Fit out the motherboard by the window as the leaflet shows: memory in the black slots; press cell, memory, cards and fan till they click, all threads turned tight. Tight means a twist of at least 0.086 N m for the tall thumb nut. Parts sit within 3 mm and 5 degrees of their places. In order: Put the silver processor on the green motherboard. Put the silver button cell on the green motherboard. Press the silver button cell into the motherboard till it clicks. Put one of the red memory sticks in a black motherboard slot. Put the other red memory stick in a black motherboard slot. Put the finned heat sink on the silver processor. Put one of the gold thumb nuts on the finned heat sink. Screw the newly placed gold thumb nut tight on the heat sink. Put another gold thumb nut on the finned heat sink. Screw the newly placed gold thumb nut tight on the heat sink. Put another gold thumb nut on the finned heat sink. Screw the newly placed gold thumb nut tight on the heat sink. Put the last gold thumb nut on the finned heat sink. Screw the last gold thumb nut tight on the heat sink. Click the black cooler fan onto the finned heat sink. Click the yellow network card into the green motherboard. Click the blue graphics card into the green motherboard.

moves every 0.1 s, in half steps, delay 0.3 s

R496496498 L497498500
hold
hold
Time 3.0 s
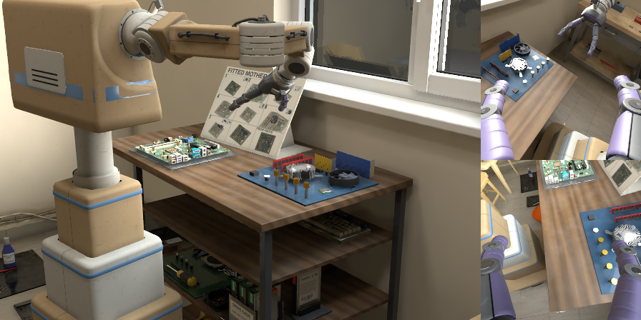C517 R510590659461565565590512542126t500426646i500574647e508536564 L453556705576548457466473410126t500575646i500426647e375540778

R497498500
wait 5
Lt500499500i500501500
L496494501t500488500i500512500
L494492499t500488500i500512500
Lt500490500i500511500
L497496500t500493500i500511500
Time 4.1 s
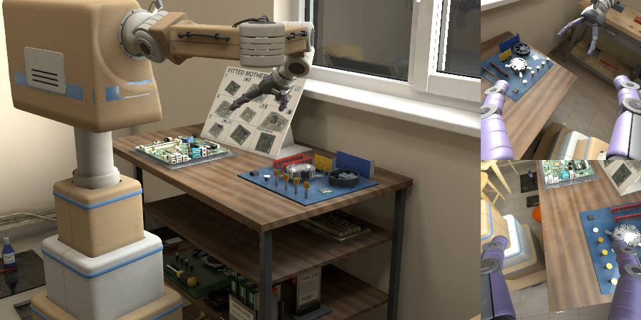C517 R511590659461565565590512542126t500426646i500574647e508536564 L453556705576548457466473410126t500573646i500427647e374540778

Lt500494500i500511500
Lt500495500i500511500
Lt500494499i500511499
Lt500493500i500511495
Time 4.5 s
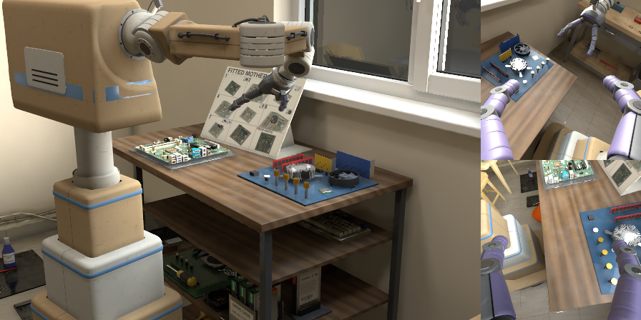C517 R510590659461565565590512542126t500426646i500574647e508536564 L453555705576548457466473410099t500559647i500444647e374540778

L494496499t500492500i500512490
L493494498t500492499i500513485
Lt500492496i500511489
Lt500492493i500510494
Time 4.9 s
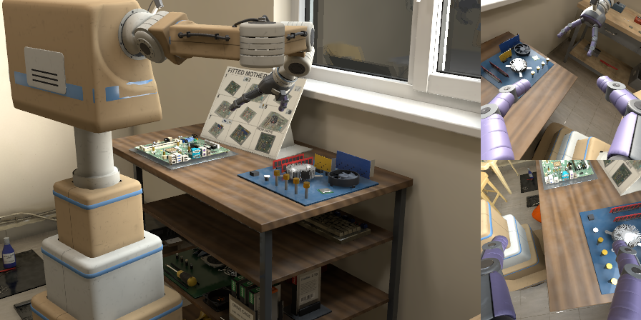C517 R511590659461565565590512542126t500426646i500574647e508536564 L453555705576548457466473410076t500551646i500458644e374540778

Lt500491490i500509498
Lt500489488i500506499
Lt500491491i500504499
Lt500493495i500502500
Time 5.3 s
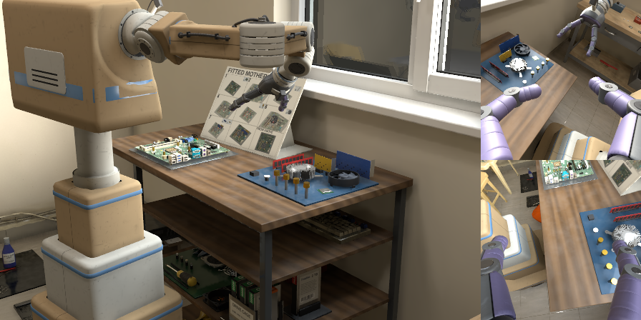C517 R511590659461565565590512542126t500426646i500574647e508536564 L453555705576548457466473410050t500540641i500473631e374539778

R494496499 L496496501t500495499
R496486498e501492502 L496486501t500495500e503500498
R496470498e501478502 L497470500t500495500e509490495
R497458500e501468502 L496460498e511480494
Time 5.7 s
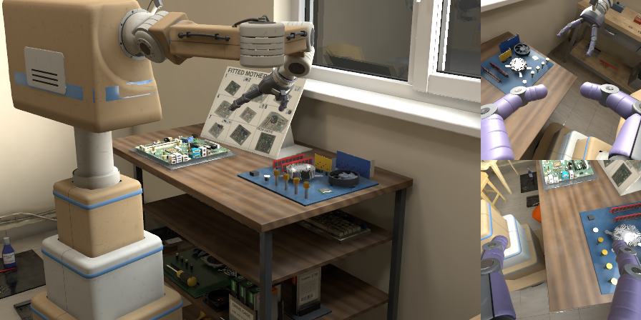C517 R510590659461565565590512542126t500426646i500574647e508536564 L453555705576548457466473410034t500528630i500478631e374539778

R497462500e502470503 L496464498e506480495
R497472500 L496472501e508486494
hold
R494496499 L497498500
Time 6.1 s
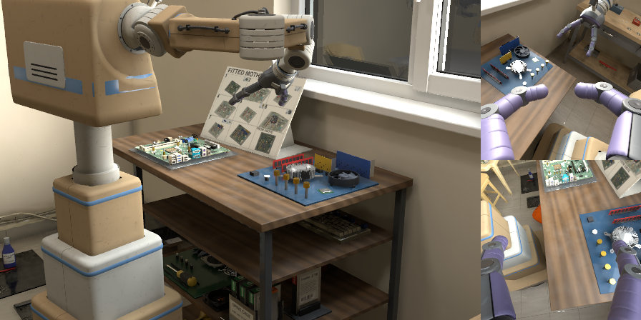C517 R510584659461565565590512542126t500426646i500574647e508529564 L453549705576548457466473410028t500523630i500478631e376535778

hold
hold
hold
B500499497
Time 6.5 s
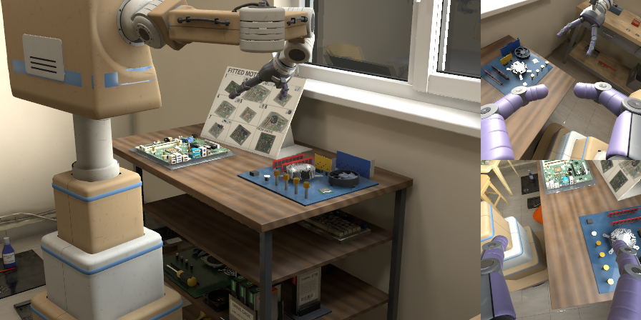C517 R510582659461565565590512542126t500426646i500574647e508528564 L453547705576548457466473410028t500523630i500478631e377535777

B499497489
B498495476
B496492462
B495489450
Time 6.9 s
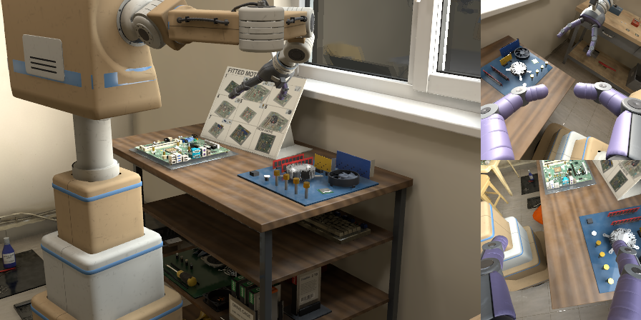C517 R511582657462565566591512541126t500426646i500574647e507528563 L453547704576548456465473410028t500523630i500478631e379535777

B494486440
B493485432
B492484426
B491483423
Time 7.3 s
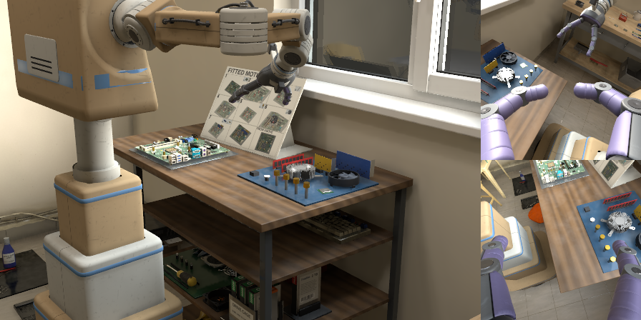C517 R511582637471565570595512528126t500426646i500574647e495528544 L461547691569548446453473416028t500523630i500478631e397535774

B491483423
B492483426
B493484429
B494486439
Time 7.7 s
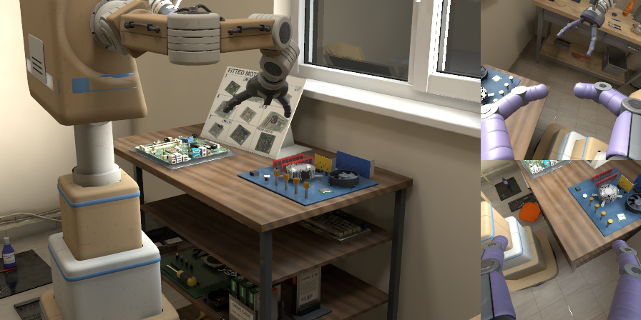C517 R507582605487565575599512506126t500426646i500574647e470528518 L470547669556548432435473428028t500523630i500478631e425535764

B495489449
B496491459
B497494473
B499497486
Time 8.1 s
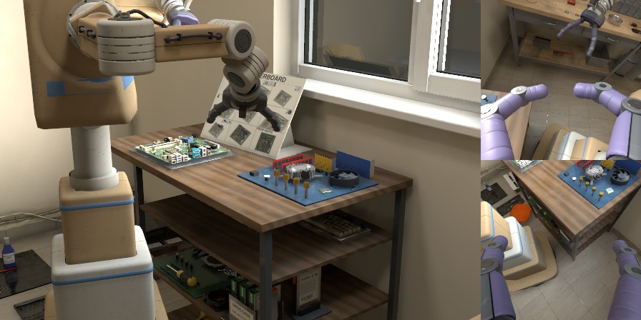C517 R498582580501565576599512488126t500426646i500574647e446528501 L473547649542548423423473441028t500523630i500478631e446535751

B501499491
B503498485
B505496472
B507495458
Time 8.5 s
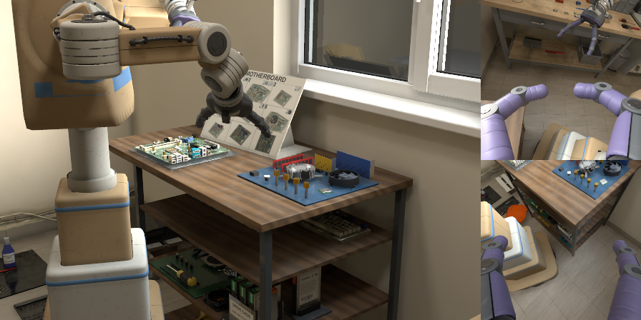C517 R494582573506565576598512482126t500426646i500574647e438528497 L473547644538548421420473446028t500523630i500478631e453535747

B509494447
B511492437
B513491430
B514490425
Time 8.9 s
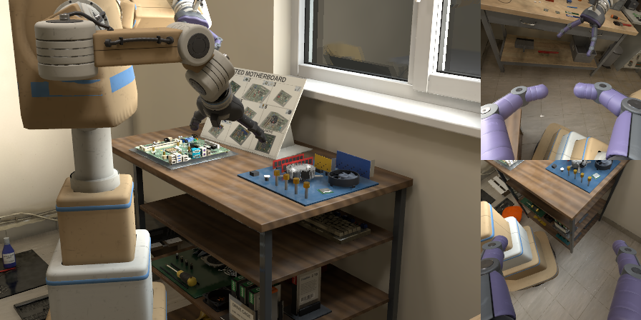C517 R489582560515565575595512471126t500426646i500574647e425528492 L477547633528548417414473456028t500523630i500478631e469535738

B513490423
B513490424
B513490425
B512491431
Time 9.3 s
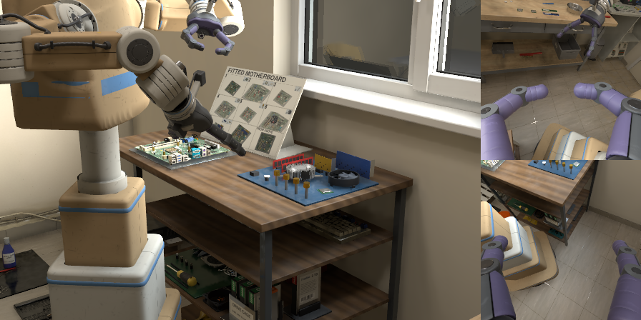C517 R478582540530565570587512452126t500426646i500574647e400528486 L481547614510548413407473475028t500523630i500478631e495535718

B510493441
B509494451
B507495463
B504497476
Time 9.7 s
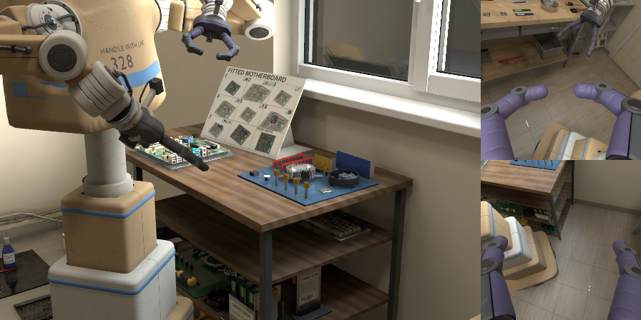C517 R463582523543565563575512435126t500426646i500574647e375528487 L481547595492548413404473494028t500523630i500478631e515535694

B502499489
hold
hold
hold
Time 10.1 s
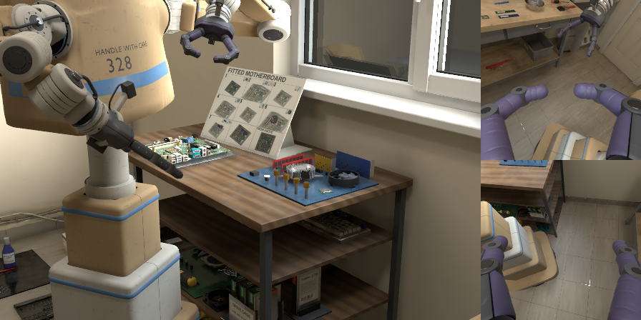C517 R456582518548565559570512430126t500426646i500574647e366528488 L479547588486548414404473501028t500523630i500478631e521535684

hold
E502500
E519497
E548492
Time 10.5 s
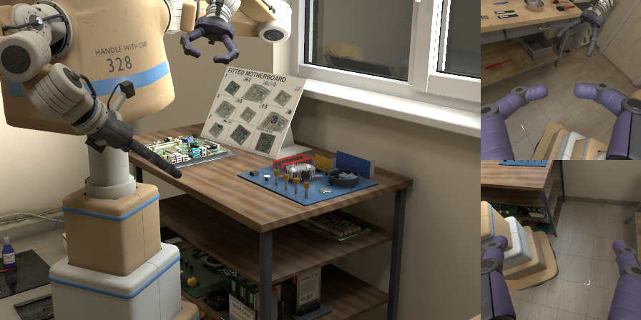C517 R456582518548565559570512430126t500426646i500574647e366528488 L480547588486548413404473501028t500523630i500478631e521535684

E581486
E604482
E609482
E592485
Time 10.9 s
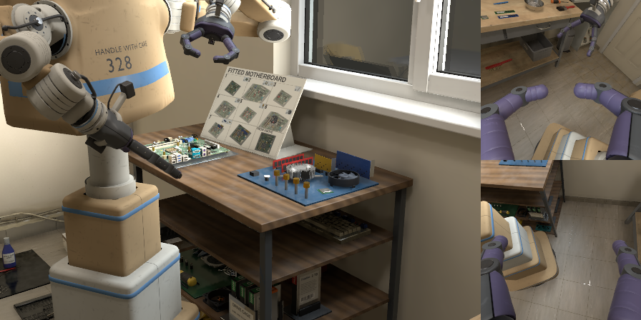C517 R456582518548565559570512430126t500426646i500574647e366528488 L480547588486548413404473501028t500523630i500478631e521535684

E560490
hold
hold
hold
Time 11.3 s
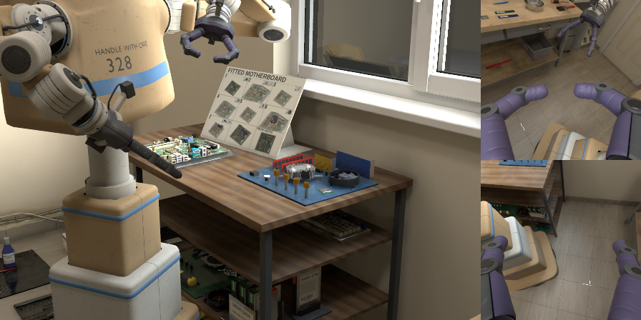C517 R456582518548565559570512430126t500426646i500574647e366528488 L480547588486548413404473501028t500523630i500478631e521535684

hold
hold
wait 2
L499496502499498504500
L503492497497494512500
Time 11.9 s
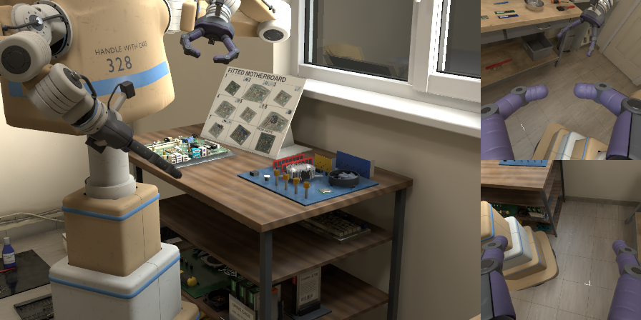C517 R456582518548565559570512430126t500426646i500574647e366528488 L480547588486548413404473501028t500523630i500478631e521535684

L508488492493486523500
L516484486492478537500
L526482480488470551500
L540478478484462564500e491540516
L554478478481454576500
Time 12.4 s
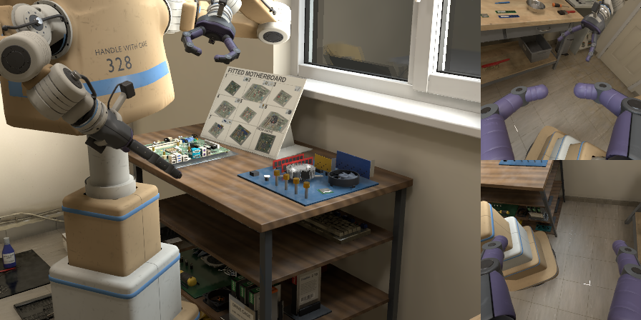C517 R456582518548565559570512430126t500426646i500574647e366528488 L481546587486545412406465497028t500523630i500478631e521537685

L572484481479448588500
L593494487476440601500e479566523
L615508497471432610500e475568530
L632528512467426615500e468570531
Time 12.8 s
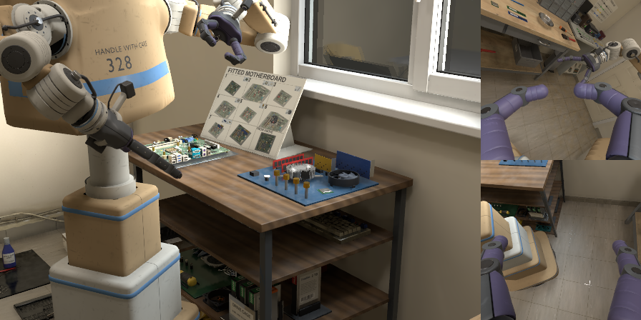C517 R456582518548565559570512430126t500426646i500574647e366528488 L491541581495529404441422479028t500523630i500478631e519548688

L651556532463418625500e461574535
L654586558458410625500e456572537
L654618587454400626500e449570540
L650640617446390626500e444566538
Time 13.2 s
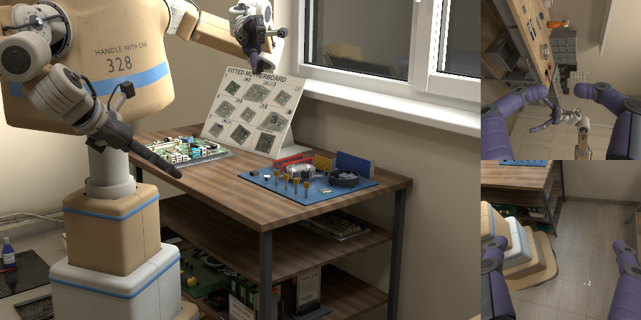C517 R456582518548565559570512430126t500426646i500574647e366528488 L518545580526518405528405490028t500523630i500478631e513562695

L635640640436382617500e443560532
L619618652423376605500e449554519
L603588656412372590500e456546502
L588564654404370575500e464540488
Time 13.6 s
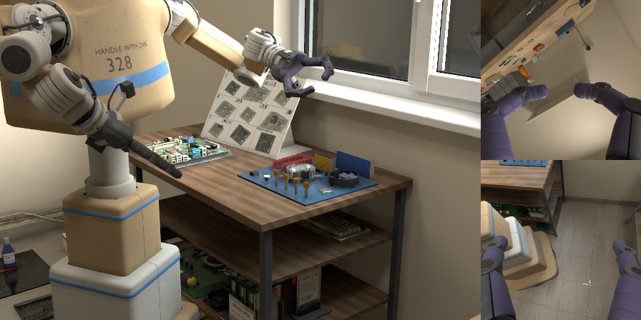C517 R456581518548565559570512430126t500426646i500574647e366528488 L547566596561529427577457547028t500522630i500478631e505571702

L570558655397364564500e470534481
L549556651393362555500e475528478
L527554639394366545500e482520476
L512552620398372536500e486514475
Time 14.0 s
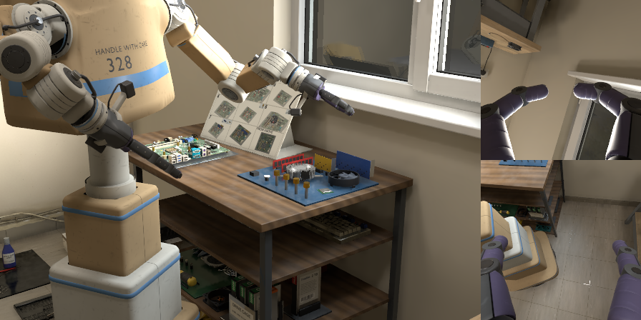C517 R456582518548565559570512430126t500426646i500574647e366528488 L572590633582552476494550586028t500522630i500478631e492585702

L500556604404374531500e489512474
L486560594411376529500e489512474
L473564580420382527500
L463566564430392526500
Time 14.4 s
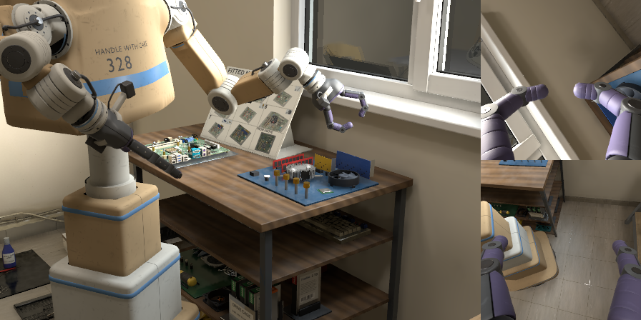C517 R456582518548565559570512430126t500426646i500574647e366528488 L577603661570572503429570491028t500522630i500478631e487590696

L456568552439400526500
L453564541449408525500e485510479
L456554531458420523500
L459546522467434520500
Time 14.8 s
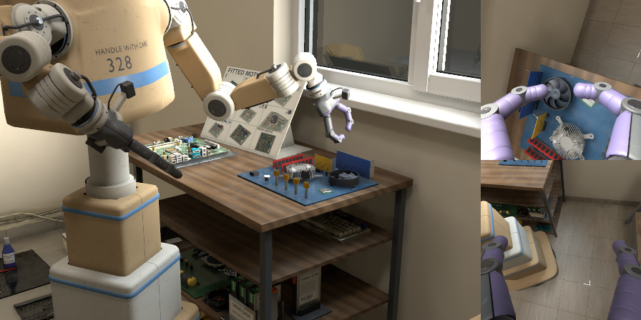C517 R456582518548565559570512430126t500426646i500574647e366528488 L572616675550586507455533417028t500522630i500478631e484592691

L463540514474446518500
L470528510482460514500
L479518507487474511500
L491508504494486507500
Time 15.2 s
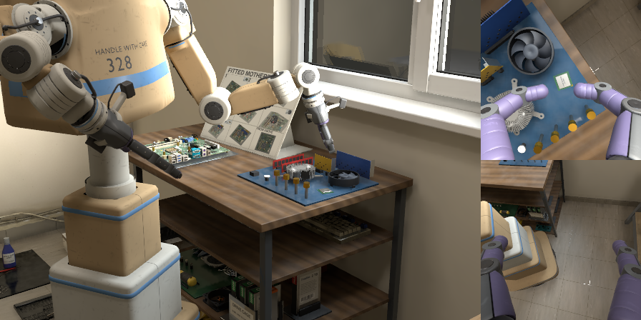C517 R456582518548565559570512430126t500426646i500574647e366528488 L562629682531595501509498400028t500522630i500478631e480595687

L497500503
hold
hold
hold
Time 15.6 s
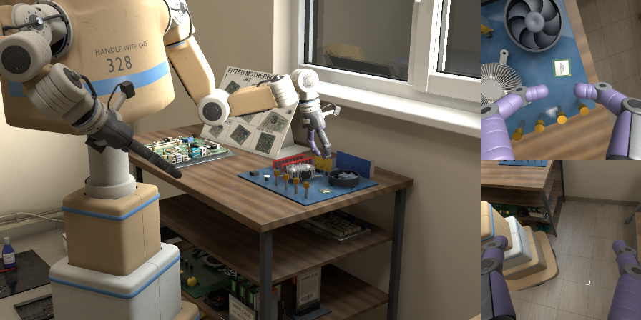C517 R456582518548565559570512430126t500426646i500574647e367528488 L557634683524597497531490405028t500522630i500478631e480595686

hold
hold
L500498500
L501498498
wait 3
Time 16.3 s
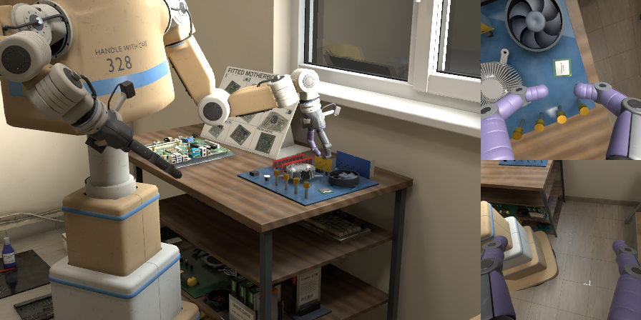C517 R456582518548565559570512430126t500426646i500574647e367528488 L558634683524597498531490405028t500522630i500478631e480595686

L506506502501500498500
L515514500501498496500
L518530497501498502500
L518546497501498511500
